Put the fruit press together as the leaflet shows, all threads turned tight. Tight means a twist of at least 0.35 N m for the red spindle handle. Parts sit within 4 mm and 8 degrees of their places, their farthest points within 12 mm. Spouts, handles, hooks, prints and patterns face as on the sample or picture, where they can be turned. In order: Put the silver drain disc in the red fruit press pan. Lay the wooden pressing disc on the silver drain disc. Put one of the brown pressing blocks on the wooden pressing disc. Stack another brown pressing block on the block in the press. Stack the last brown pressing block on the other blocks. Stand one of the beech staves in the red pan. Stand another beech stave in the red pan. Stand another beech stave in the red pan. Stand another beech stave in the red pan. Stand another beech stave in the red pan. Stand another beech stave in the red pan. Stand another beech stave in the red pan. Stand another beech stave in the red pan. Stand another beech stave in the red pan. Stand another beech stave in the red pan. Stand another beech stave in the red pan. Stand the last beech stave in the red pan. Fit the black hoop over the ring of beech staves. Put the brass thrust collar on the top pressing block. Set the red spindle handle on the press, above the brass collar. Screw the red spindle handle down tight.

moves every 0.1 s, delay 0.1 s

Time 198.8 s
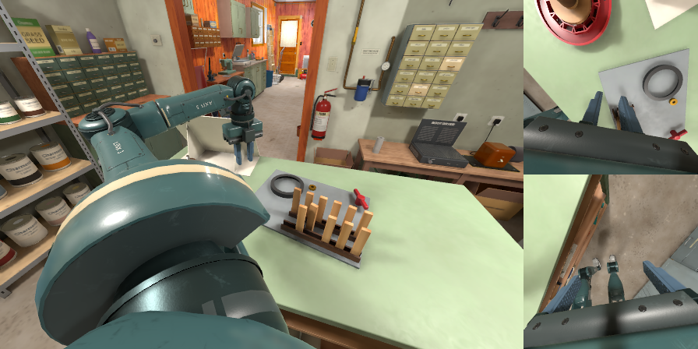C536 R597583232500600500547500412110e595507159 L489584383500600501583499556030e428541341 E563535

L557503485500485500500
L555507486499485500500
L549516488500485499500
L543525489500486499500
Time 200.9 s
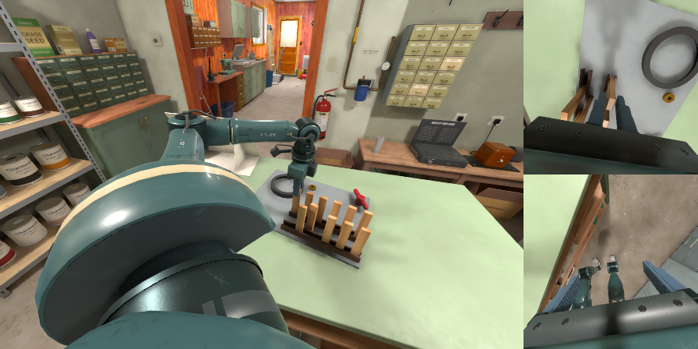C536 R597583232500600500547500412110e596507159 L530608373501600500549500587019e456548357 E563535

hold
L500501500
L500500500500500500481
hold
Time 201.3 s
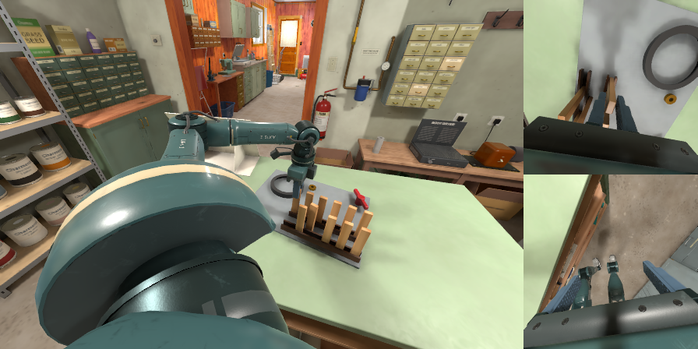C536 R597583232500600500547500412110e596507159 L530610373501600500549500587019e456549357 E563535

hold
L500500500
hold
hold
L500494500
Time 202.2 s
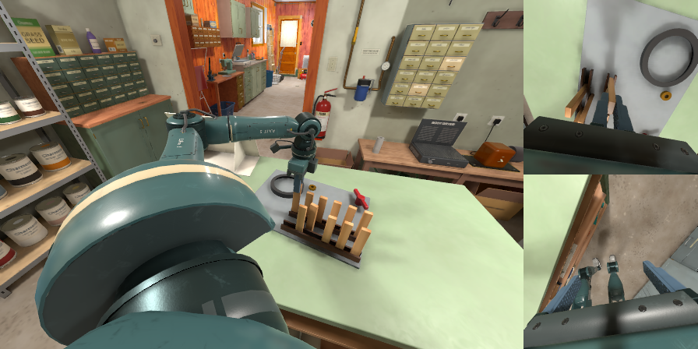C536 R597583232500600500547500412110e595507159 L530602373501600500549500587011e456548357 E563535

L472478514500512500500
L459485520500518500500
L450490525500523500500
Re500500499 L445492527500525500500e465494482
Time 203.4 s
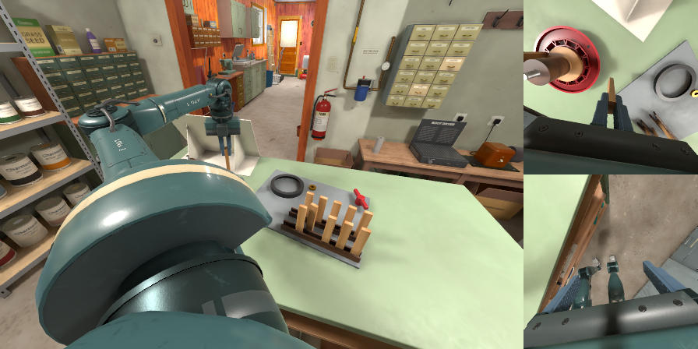C536 R597583232500600500547500412110e596507159 L465587404501600500600499505011e426540340 E563535

L445493526501526500500
L444497523500526501500
L445502517500525501500
L449510506501523501500
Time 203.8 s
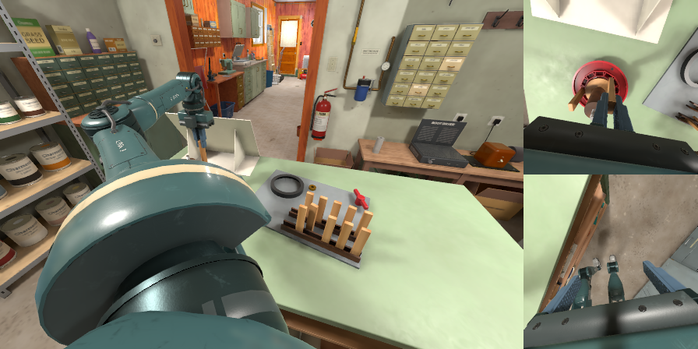C536 R597583232500600500547500412110e596507159 L440585414501600500594499467011e427540341 E563535

L454517496501520500500
L466518489500513500500
L479516486500506500500
L491511488e487505486
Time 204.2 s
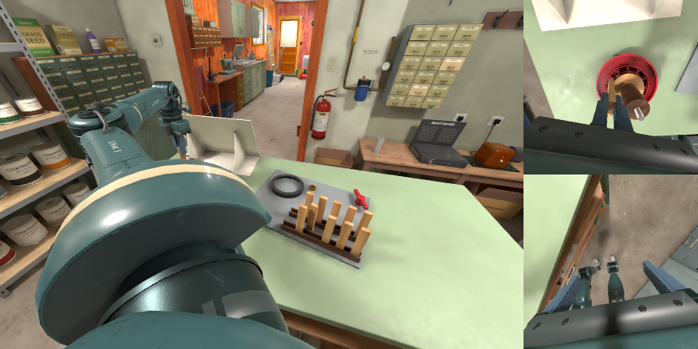C536 R597583232500600500547500412110e596507159 L422592412501600501584500445011e424540337 E563535

L497506493500501500500
L499503498
hold
hold
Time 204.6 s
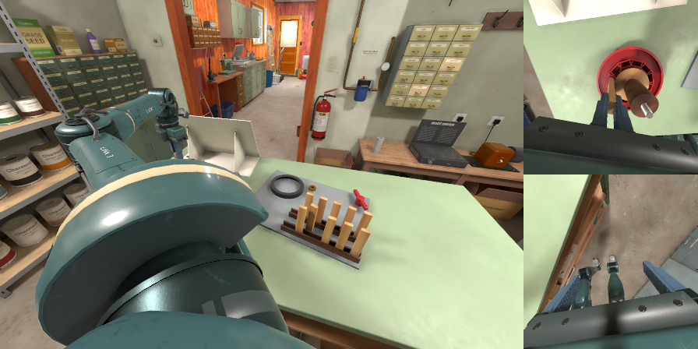C536 R597584232500600500547500412110e596507160 L420595409501600501583500444011e420542334 E563535

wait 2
L500502500
L500504500
L501507500
L501509501
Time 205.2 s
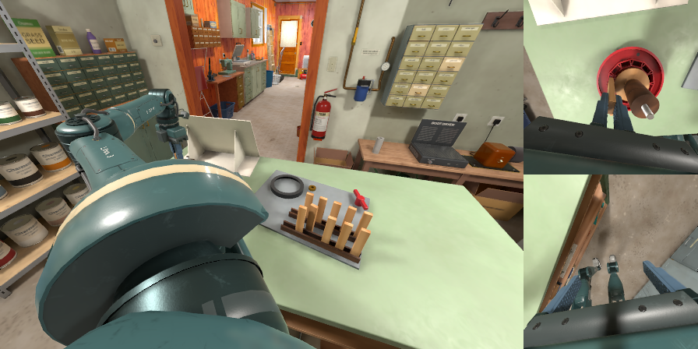C536 R597583232500600500547500412110e596507160 L420596409501600501583500444011e420542334 E563535

L500509501
L500510500
L500510500
L500509500
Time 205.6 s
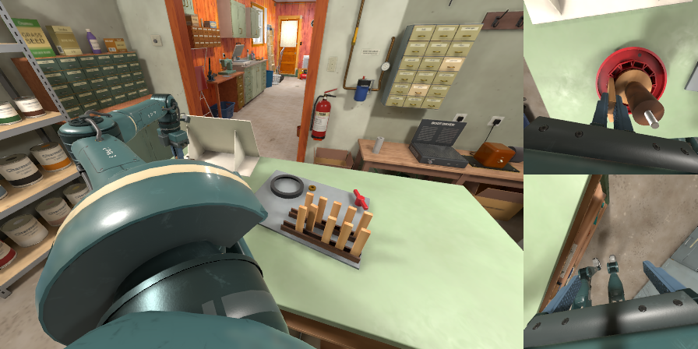C536 R597583232500600500547500412110e596507160 L421600410501600501583500444011e420543334 E563535

L500507500
L500505500
hold
hold
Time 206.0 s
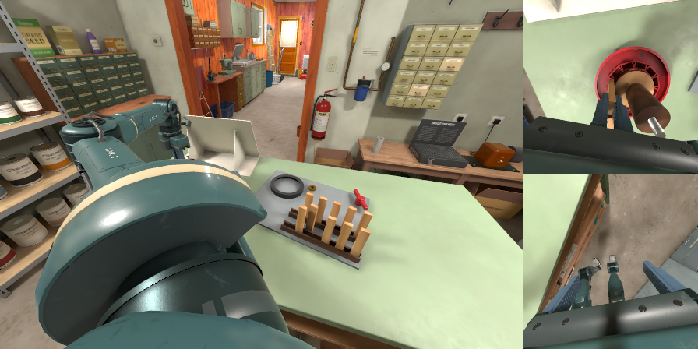C536 R597583232500600500547500412110e596507160 L421604410501600501583500444011e420544334 E563535

hold
L500500500500500500511
hold
hold
hold
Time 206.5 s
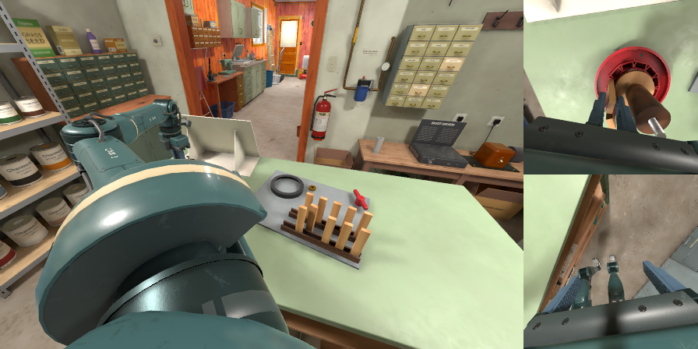C536 R597583232500600500547500412110e596507160 L421604410501600501583500444022e420544334 E563535

hold
hold
hold
hold
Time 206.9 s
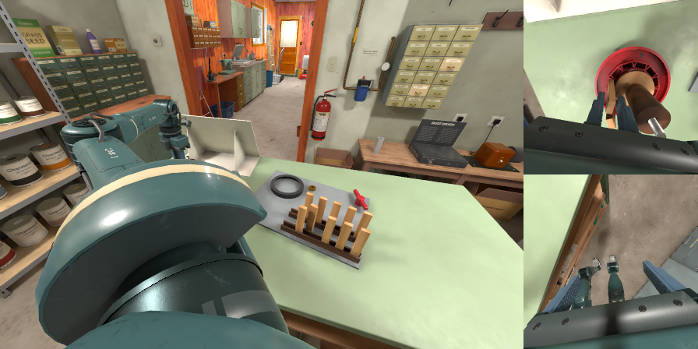C536 R597583232500600500547500412110e596507160 L421604410501600501583500444022e420544334 E563535

L500495500
L500488499
L503478498500502500500
L508469496500505500500
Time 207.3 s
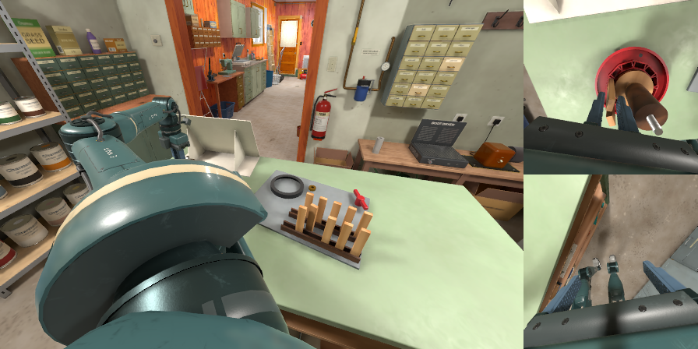C536 R597583232500600500547500412110e596507159 L421601410501600501583500444022e420543334 E563535

L516461492500509500500e496493495
L525458487500513500500e495493494
L534464482500516500500e494494493
L541473479500518500508e494494492
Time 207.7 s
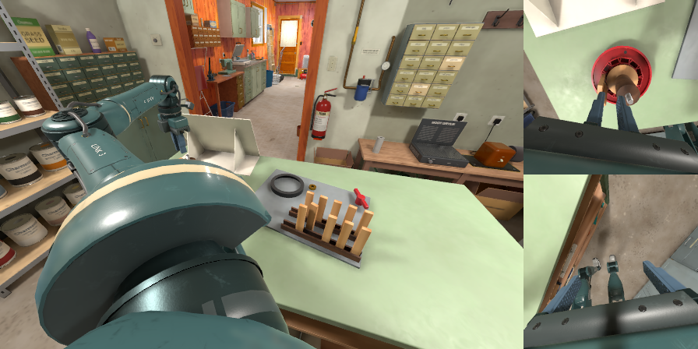C536 R597582232500600500547500412110e595507159 L427584406501600501575500433022e418538331 E563535

L547485476500519500500e495489492
L553495473499519500500
L555500471499518499500
L556501472499518499500
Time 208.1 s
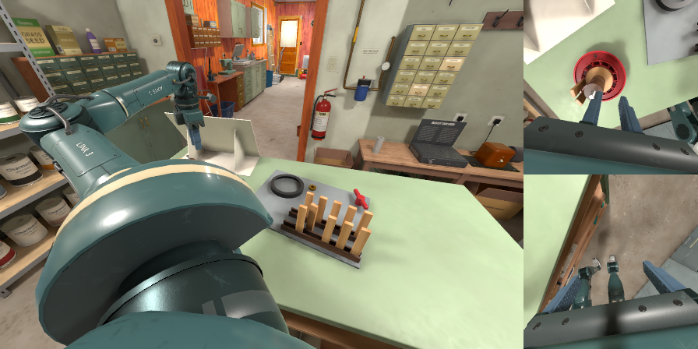C536 R597583232500600500547500412110e596507160 L448576396500600501553501415030e416535328 E563535

L556501472499519499500
L556501472499519499500e510504513
L556501471499518499500e513508517
L555501471499518500500
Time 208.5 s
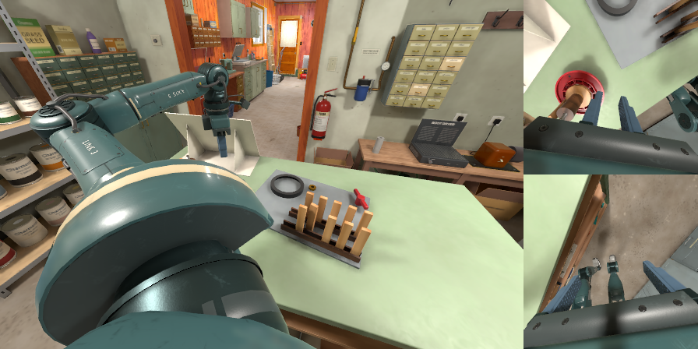C536 R597583232500600500547500412110e595507159 L472576383501600501527501404030e419535331 E563535

L554500472500519500500
L555501472500519499500
L555500472499518499500
L553501472499518500500
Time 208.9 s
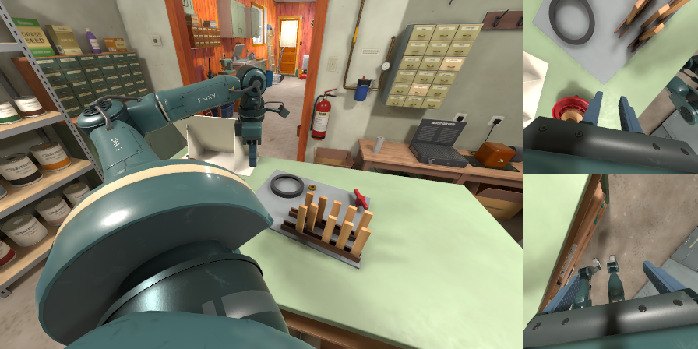C536 R597583232500600500547500412110e596507159 L497577370501600501498501400030e429538342 E563535

L550508474500518500500
L546517476500518499500
L540530479500518499500
L531539484500517500500
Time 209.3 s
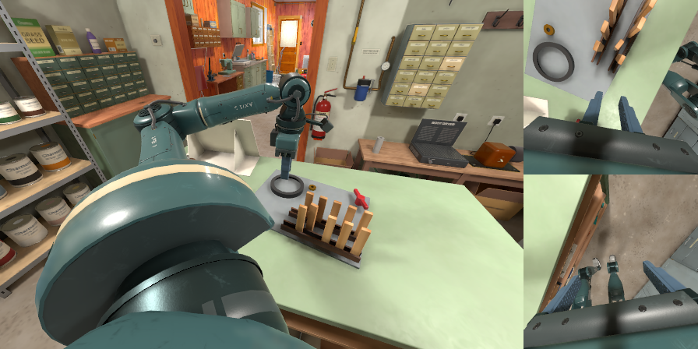C536 R597583232500600500547500412110e595507159 L519580358501600500470500404030e446543353 E563535

L522539488499514500500
L515532492499509499500
L508521496500505499500
L502511499
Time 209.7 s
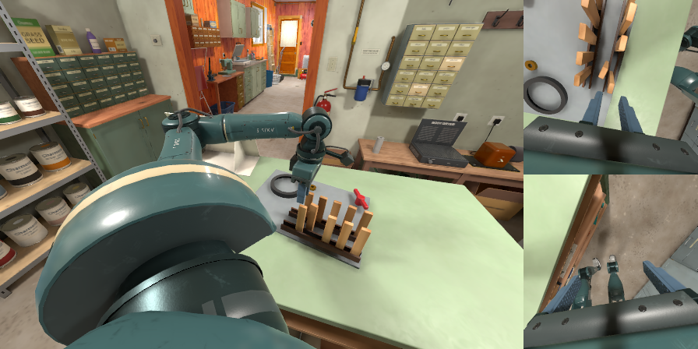C536 R597583232500600500547500412110e595507159 L530597352501600499451500413030e455548356 E563535

L500505500
hold
hold
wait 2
L500502500500499500489
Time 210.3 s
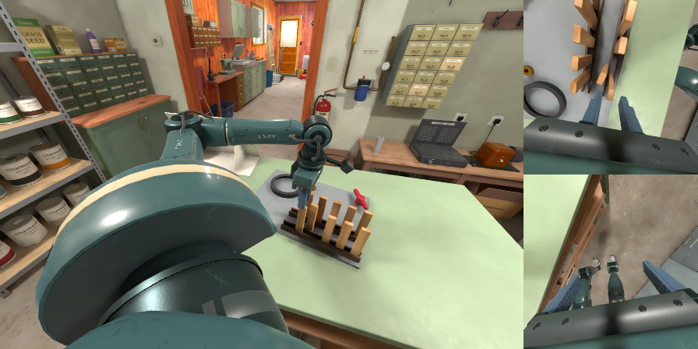C536 R597583232500600500547500412110e596507159 L531600352501600499450500414030e455548356 E563535

L500505500
L500510500500499500500
L500514500
L500517500
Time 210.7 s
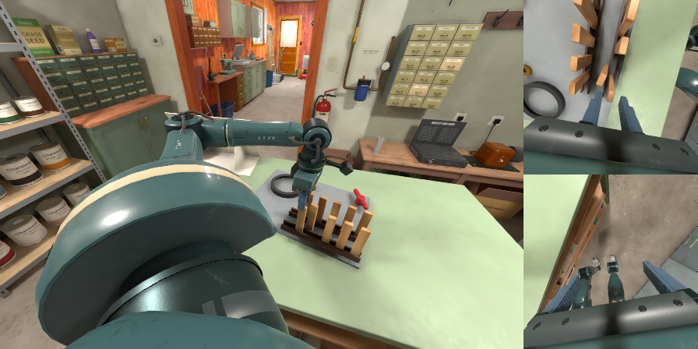C536 R597583232500600500547500412110e596507159 L531602352501600499451500413030e455549356 E563535

L501516500
L500512500
L500508500
L500504500500499500500
